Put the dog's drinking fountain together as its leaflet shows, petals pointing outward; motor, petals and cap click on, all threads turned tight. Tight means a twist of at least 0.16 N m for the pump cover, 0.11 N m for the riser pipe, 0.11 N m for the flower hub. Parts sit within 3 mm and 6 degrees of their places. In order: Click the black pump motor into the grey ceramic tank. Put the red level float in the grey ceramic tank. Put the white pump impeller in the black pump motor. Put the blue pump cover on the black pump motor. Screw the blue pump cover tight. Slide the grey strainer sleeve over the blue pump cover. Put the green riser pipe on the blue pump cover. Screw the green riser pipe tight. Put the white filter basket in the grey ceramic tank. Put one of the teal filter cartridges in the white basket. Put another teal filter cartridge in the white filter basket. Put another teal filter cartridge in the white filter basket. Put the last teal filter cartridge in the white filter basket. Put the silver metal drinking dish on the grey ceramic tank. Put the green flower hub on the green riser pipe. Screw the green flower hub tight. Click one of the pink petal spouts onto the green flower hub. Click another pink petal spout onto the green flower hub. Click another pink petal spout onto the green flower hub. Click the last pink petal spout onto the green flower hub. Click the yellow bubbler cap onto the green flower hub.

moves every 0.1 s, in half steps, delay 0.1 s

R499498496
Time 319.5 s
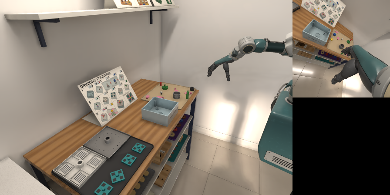C528 R602597483499600499426500567096t515488623i521606624m504606625r487607622l472604602e702558453

hold
Ri501500500r500489501l500498501
Ri502500500m501500500r500458494l502476507
Rm502500500r502437467l506446496
Rm502500500r503451448l507440468
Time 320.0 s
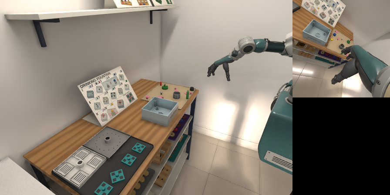C528 R602597483499600499426500567096t515488623i523605624m505606625r487575619l473587608e702558453

Ri501500500l505464455
Rl501490466
Rl500501485
Rr500500498l500501496
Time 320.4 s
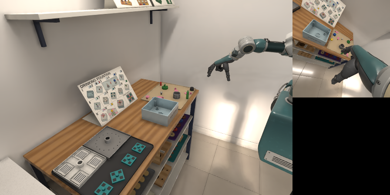C528 R602597483499600499426500567096t515488623i524605624m506606625r490539571l479538564e702558453

R500500498r500501496l500501497
R503498503500502502500r500501496
R506496515499504504500r500500498
R510494526497508507500r500500499
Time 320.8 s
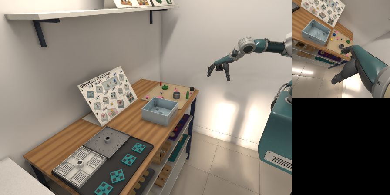C528 R602597484499600499426500568096t515488623i524605624m506606625r490540567l478539560e702558453

R515494538498510509500e511526502
R519496547496512509500e513530501
R523498556494514512500
R526504566495516514500
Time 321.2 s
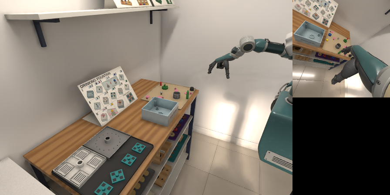C528 R605596492493600497431497573096t515488623i524605624m506606625r490540566l478539559e704563453

R529510571493518514500e509550510
R528516576493518514500e503552514
R526524578491516512500e498556517
R522534579490516511500e492558520
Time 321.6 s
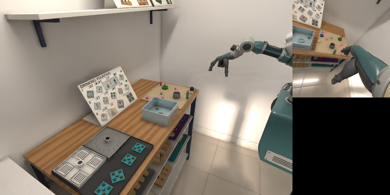C528 R611598509481598492442495582096t515488623i524605624m506606625r490540566l478539559e706574455

R518542578490514511500e484556526
R510548578492512508500e478548528
R501554574491512504500e468546530
R493556567492510502500e461538534
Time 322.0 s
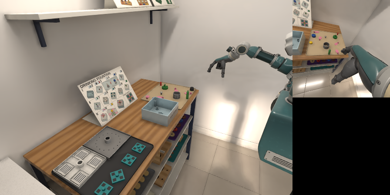C528 R614606525473595487450497586096t515488623i524605624m506606625r490540566l478539559e702586461

R486554563494508499500
R479548560497506497500
R474542557498504492500e439532537
R471532554500504490500
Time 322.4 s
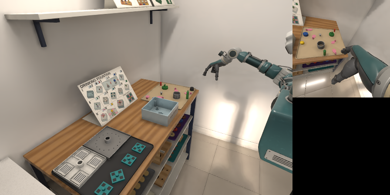C528 R610619541473595483455503589096t515488623i524605624m506606625r490540566l478539559e691596468

R473514551503502487500e443484530
R476510547507502484500e453454525
R484494545509504486500
R487486542511504485500
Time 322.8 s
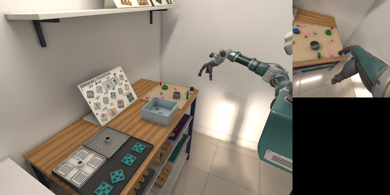C528 R605623552482597485457506590096t515488623i524605624m506606625r490540566l478539559e679593475

R491482539511502485500
R494472536511502485500
R499466531511504485500
R504466526511504487500
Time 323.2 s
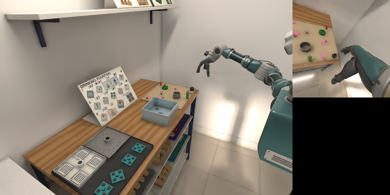C528 R603618561492599492459504591096t515488623i524605624m506606625r490540566l478539559e669590479

R505468521510504489500
R506472515508504492500
R504478509507502494500e499430494
R505486503
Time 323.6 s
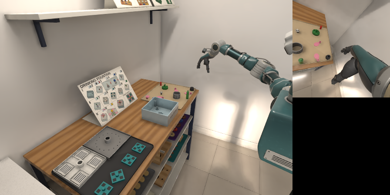C528 R604612567499600499461501592096t515488623i524605624m506606625r490540566l478539559e663587480

R511488502
hold
hold
hold
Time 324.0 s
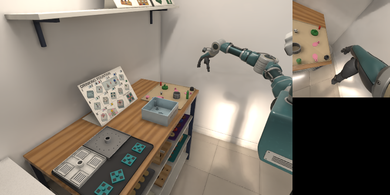C528 R605611567500600500462500592096t515488623i524605624m506606625r490540566l478539559e664578479

hold
hold
R501496494
R500496492
R500496492
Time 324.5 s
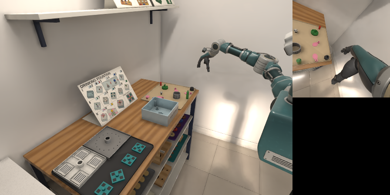C528 R605611567500600500462500592096t515488623i524605624m506606625r490540566l478539559e664578479

hold
hold
hold
B504497500
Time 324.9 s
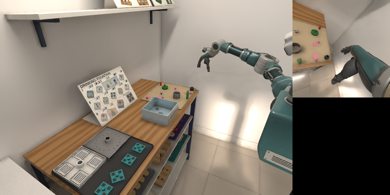C528 R605611567500600500462500592096t515488623i524605624m506606625r490540566l478539559e665578479

B512492500
B522485500
B531479500
B538473500
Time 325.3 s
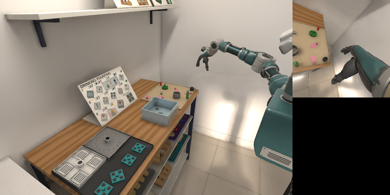C528 R603611573500600500462500592096t515488623i524605624m506606625r490540566l478539559e663578484

B544469500
B548466500
B551465500
B551465500
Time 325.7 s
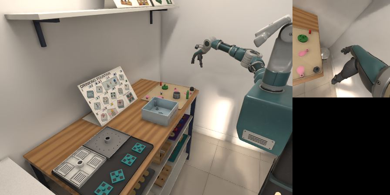C528 R598611597500600500462500592096t515488623i524605624m506606625r490540566l478539559e658578506

B550465500
B547467500
B543471500
B536475500
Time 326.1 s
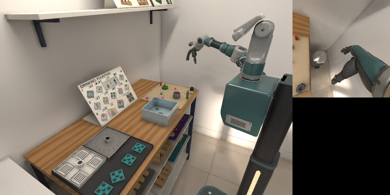C528 R593611622500600500462500592096t515488623i524605624m506606625r490540566l478539559e653578531

B528480500
B520486500
B511493500
hold
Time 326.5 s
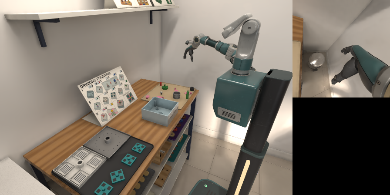C528 R590611635500600500462500592096t515488623i524605624m506606625r490540566l478539559e650578546

hold
hold
hold
hold
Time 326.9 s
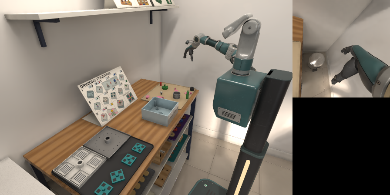C528 R590610634500600500462500592096t515488623i524605624m506606625r490540566l478539559e650578547

hold
hold
hold
hold
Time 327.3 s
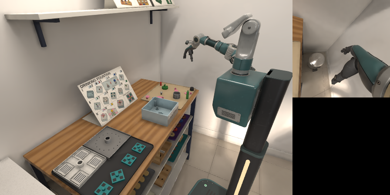C528 R589611635500600500462500592096t515488623i524605624m506606625r490540566l478539559e649578547

hold
R502504481t500503501i500494501m500497500
R502514463500498500500t500508501i500489501m500492500
R502534440500496500500t500512501i500486500m500488500
R503550423500494500500t500512500i500488500m500488500
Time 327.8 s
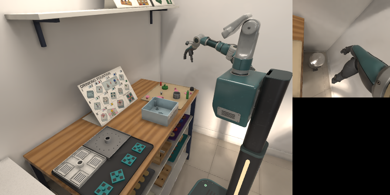C528 R590612632500600500461500592094t515491624i524598625m506603625r490540566l478539559e653579547

R505562415500494500500t500511500i500488500m500488500
R502564413500494500500t500512500i500487500m500488500
R502566413498494500500t500514500i500494500m500488500
R503568415498494500500i500495500m500493500
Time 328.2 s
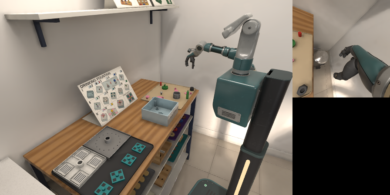C528 R590625615500600501458499591062t515507624i524581625m506586625r490540566l478539559e667585542

R503570417498494500500t500503500m500495500
R503568417500492500500t500498500i500499500m500499500
R503568417500494500500t500507499i500496499m500495499r500500499l501500499
R504566421500494500500t500501500i500499500m500498500r500501500l501500500
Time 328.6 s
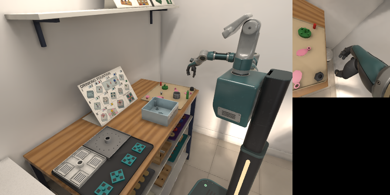C528 R591639598500600500453500588048t515515624i524577625m506578625r490540566l478539559e677589536

R502558436t500505500i500497500m500497500
R500546455498496500500t500498500i500501500m500501500l500500501
R500526475t500499500i500501500
hold
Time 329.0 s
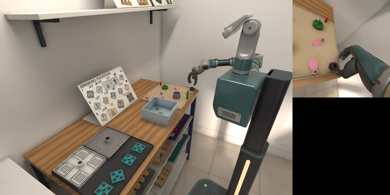C528 R592651586500600501451499587041t515519624i524575625m506575625r490541566l479539559e681590533

R501498498
Rr500499500
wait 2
R500498500
hold
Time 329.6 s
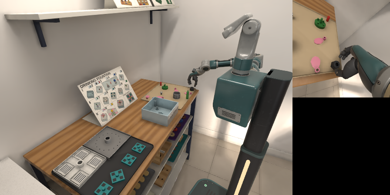C528 R592653584500600500450500587044t515517624i524576625m506577625r490540566l479539560e682590533

R498498500
R500498498
hold
hold
R501514494
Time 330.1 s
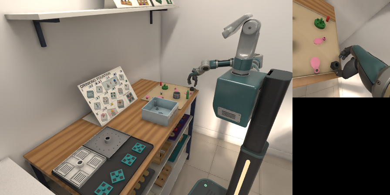C528 R592653584500600500450500587044t515517624i524576625m506577625r490540566l479539560e681590533

R502528491502500501500t500503500i500498500m500498500
R501536494t500508500i500492500m500492500
R503532495t500512500i500489500m500489500
R501520496t500504500i500496500m500495500
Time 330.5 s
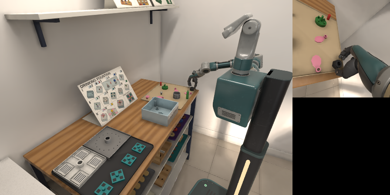C528 R592658584499600500450499587038t515521624i524573625m506574625r490540566l479539560e681591533

Rt500503499r500501499l500500499
Rt500504498i500500499m500500499r500500497l500500497
Rt500504499
R500500498t500504500i499496500m500497500r500500497l501500497
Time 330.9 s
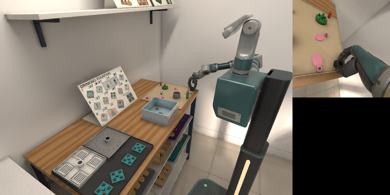C528 R592661584499600501450499587027t515526624i524569625m506569625r490540566l479539559e681591534

Rr500500497
Rm500498500l500501498
Rt501505499r500501498
Ri500498499l500501499
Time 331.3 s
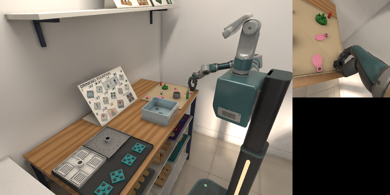C528 R592661584499600501450499587025t515527624i523567625m506568625r490540561l479540555e681591534

hold
R499496496t500505499r499501499l500500499
R496476491500498500500
R488454482500496500500t500505499i500497500m500497500
R469440462500490500500t500506499i500496500m500496499
R451440438500484500500t501507498i500496499m500495498r500501498l500501499
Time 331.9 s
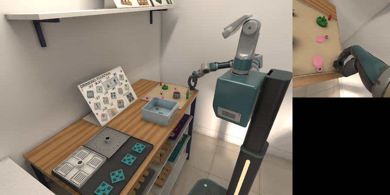C528 R591656582499600500449499586024t515528624i524567625m506568625r490541560l478540554e682591533

R437446422500480500500t500506499m500496499
R433454417500478498500
R431462417500478500500l501500499
R431466415498478500500t501507499m500496499r500500499
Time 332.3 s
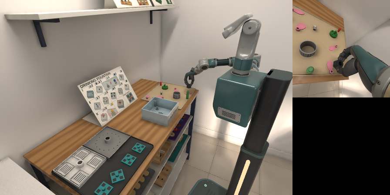C528 R579645568499600500438499578023t515528624i524565625m506567625r490542558l478541553e678590536

R431468413498478500500
R431470413500476500500
R431472413500476500500i499498500
R430472412498478500500t501506498
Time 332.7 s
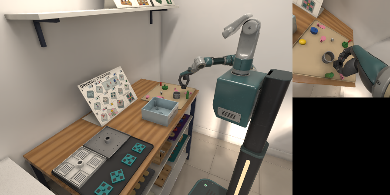C528 R567639552499600500427499569023t515528624i524565625m506567625r490542557l479541552e667589542

R430474412498478500500
R428476412500476500500e419450521
R428480412500476500500e411444516
R430482412500478500500e408464511
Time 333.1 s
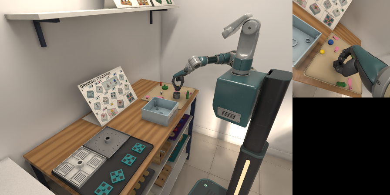C528 R550634532500600499415500553023t515528624i523566625m506567625r490542557l479541552e650585548

R430492410498478500500e405486508
R428496412499476502500e402490500
R430506412499476502500e403500496
R432516411500476500500e401504490
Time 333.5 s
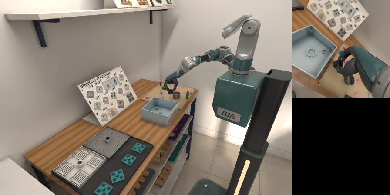C528 R535631514500600499408500538023t515528624i523566625m506567625r490542557l479541552e629579550

R435534416500478500500t500507498i500496499m500495498e404514485
R439552424500480502500t500506499i500497500e412528482
R453574439500484502500t500507498i500497499r500501499e433544487
R469588456500490500500t501509498i499497499l500500499e450554489
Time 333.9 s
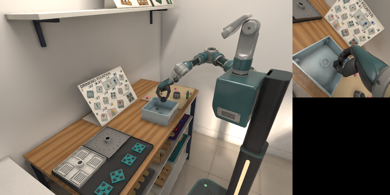C528 R523637498500600499403500524023t515528624i524565625m506567625r490542557l479541552e608582547

R484580477500494500500
R495562489m500495498
R501532496
Rt500506499i500498500m500496499
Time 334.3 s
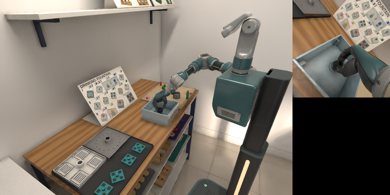C528 R516654490500600499402500517023t515528624i523565625m506567625r490543556l478541551e600592544

R500500498500500502500
Rl500500501
Rr500500501
hold
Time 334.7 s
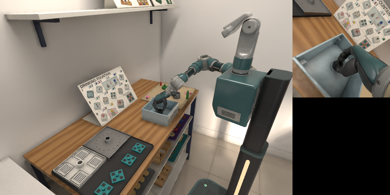C528 R516656490499600499402500517023t515528624i524565626m506567625r490543556l478541551e600593544

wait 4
R503504497500504502500
R505510497499508504500
R505516497499506504500
R503516495
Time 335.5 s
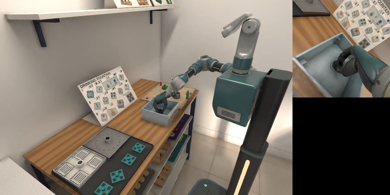C528 R517656490498600499402499519023t515528624i524565626m506567625r490543557l478541552e601594545

R501510496
R499504496
hold
Rt501507498i500497499m500495498
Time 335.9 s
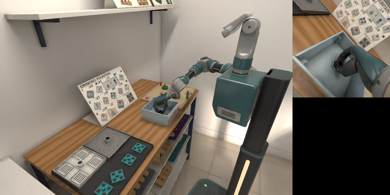C528 R517659490497600498402497521023t515528624i524565626m506567625r490543557l478541552e601596545

Rt502509498i500496499m500494498r500500499
Rt502513496i499495498m500493497l501500499
R501504498
R501510498t501514496i499494498m499492497e498502499
R501518498t501512497i499495499m499492498e495504497
R501526498t501513497
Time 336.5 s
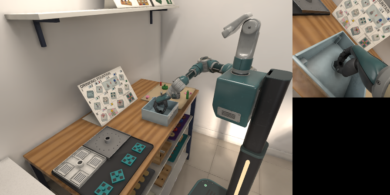C528 R517659490496600498402497521022t515529624i524564625m506567624r490543556l479541551e601596545

R502532500
R502532500t501508498i500497499m501496499
R502532500t500507499i500498500m501497500r500499501l500500502
Rr500499502
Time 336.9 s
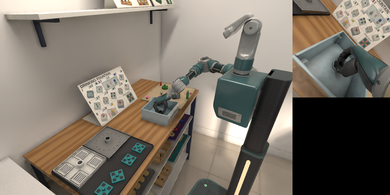C528 R517660490495600498402496521023t515528624i524564625m506566624r490543557l479541551e601597544

Rr500499503l500499503
R504526499
R504504499t500511498i499496499m500495499
R504496499
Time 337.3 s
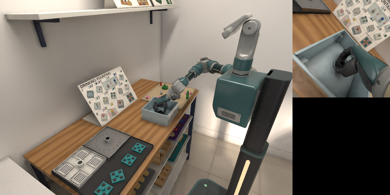C528 R517662490496600498402497521025t516526625i524565625m506568625r490542559l478540554e600598544

R502486500t500513497i499494498m500493498r500500499l501501499
R501480498
R501480498t499514496i499492498m500491497r500501498l500501498
Rt499515496
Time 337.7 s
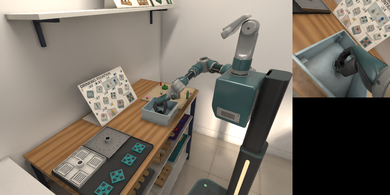C528 R517660490497600498402498521025t517527625i524566625m506568626r490542559l479541553e601597544

hold
Rt498511497r499501498l500500499
Rt499508498i499495499m499493498
R500496498t500503499i500498499m500498499r500499500
Rt500499500i500501500m500501500r501499501l500500501
Rt500499500i500501500m500502500
